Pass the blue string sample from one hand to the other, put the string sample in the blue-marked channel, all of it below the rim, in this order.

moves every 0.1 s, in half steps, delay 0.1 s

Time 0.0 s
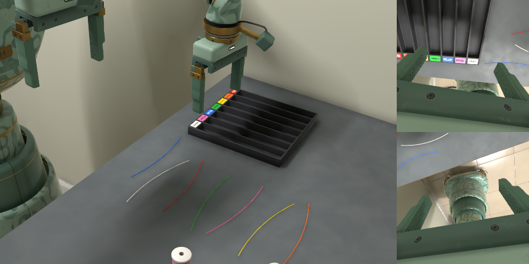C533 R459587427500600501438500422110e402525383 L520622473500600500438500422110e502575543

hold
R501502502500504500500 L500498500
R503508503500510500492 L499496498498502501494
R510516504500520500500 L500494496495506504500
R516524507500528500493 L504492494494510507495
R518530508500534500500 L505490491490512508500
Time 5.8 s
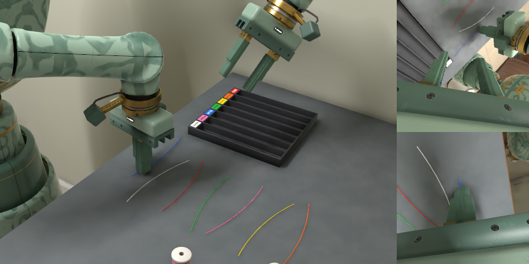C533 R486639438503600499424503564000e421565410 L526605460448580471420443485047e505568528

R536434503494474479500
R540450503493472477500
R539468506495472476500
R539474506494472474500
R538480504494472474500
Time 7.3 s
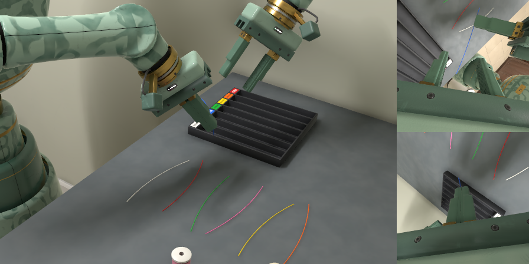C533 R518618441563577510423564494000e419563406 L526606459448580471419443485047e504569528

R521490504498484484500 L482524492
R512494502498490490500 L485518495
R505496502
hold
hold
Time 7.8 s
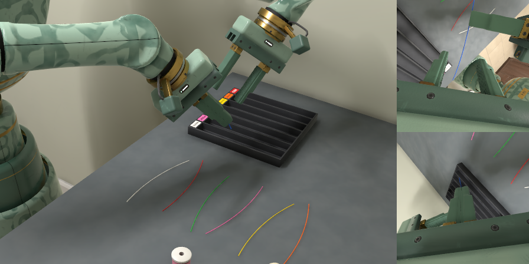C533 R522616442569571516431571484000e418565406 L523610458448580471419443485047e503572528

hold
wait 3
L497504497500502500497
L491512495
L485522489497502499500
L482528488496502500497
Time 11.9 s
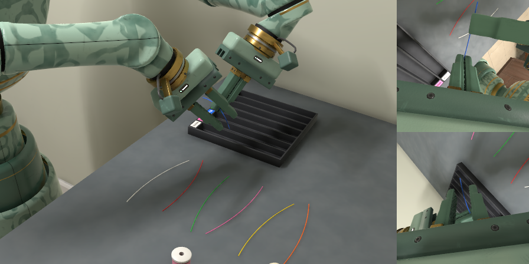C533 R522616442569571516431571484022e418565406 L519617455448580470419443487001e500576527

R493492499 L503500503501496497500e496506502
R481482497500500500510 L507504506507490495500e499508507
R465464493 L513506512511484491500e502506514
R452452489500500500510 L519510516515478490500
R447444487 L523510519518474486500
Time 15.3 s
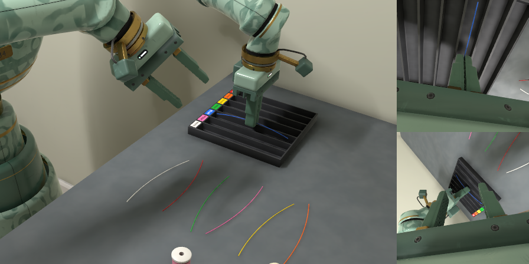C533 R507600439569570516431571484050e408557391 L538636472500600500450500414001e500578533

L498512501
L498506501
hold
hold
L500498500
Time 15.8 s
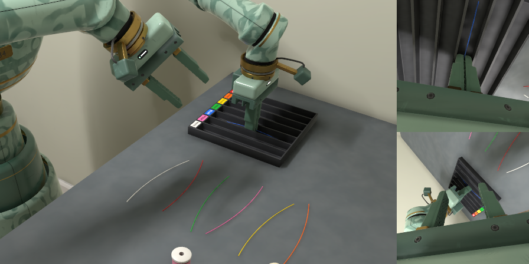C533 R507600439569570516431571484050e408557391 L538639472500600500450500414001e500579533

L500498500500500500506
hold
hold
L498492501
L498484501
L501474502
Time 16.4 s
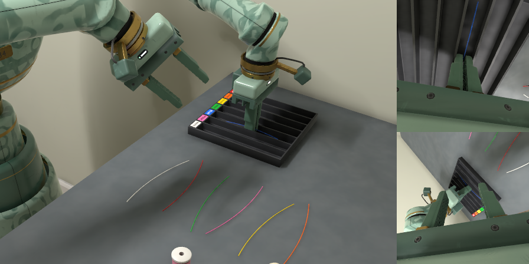C533 R507600439569570516431571484050e408557391 L538637472500600500449500414003e500578533

L500468500
L500470500
L500478500
hold
hold
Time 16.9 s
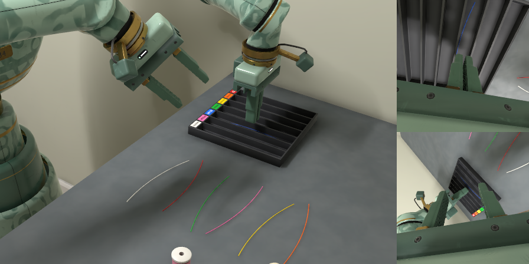C533 R507600439569570516431571484050e408557391 L538631472500600500449500414003e501576534

hold
L495486493500500500510
L490472487500500500536
L483452474
L480438467500500500511
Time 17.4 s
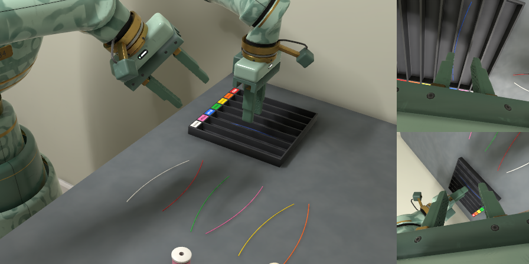C533 R507600439569570516431571484050e408557391 L537627470500600500450500414039e502574533

L482446471
L488464481
L494482490
hold
L498498501
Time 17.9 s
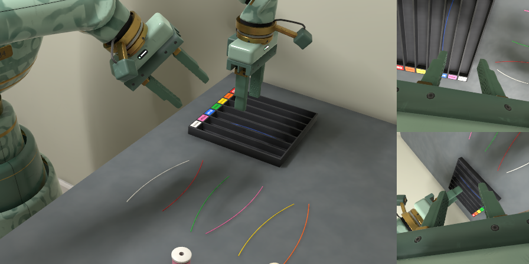C533 R507600439569570516431571484050e408557391 L534617464500600500450500414050e504571529

hold
hold
hold
hold
hold
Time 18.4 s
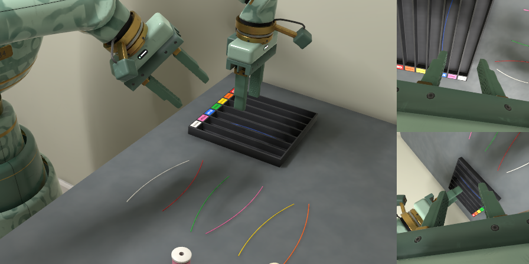C533 R507600439569570516431571484050e408557391 L534617464500600500450500414050e504571530

hold
hold
hold
hold
hold
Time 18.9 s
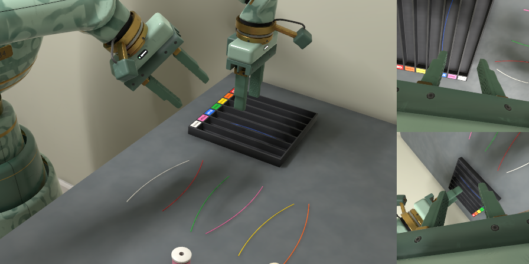C533 R507600439569570516431571484050e408557391 L534617464500600500450500414050e504571530

done
